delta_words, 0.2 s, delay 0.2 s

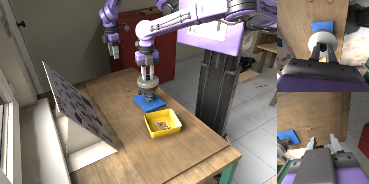R -157 412 1007, 0 100 0, -48 0 88, 50. L 17 442 794, 0 100 0, 97 0 24, 23. Base. Camera 606, -3 55 83, 100 6 0

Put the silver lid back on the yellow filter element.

R right 0 L right 0 open 17 B500500500
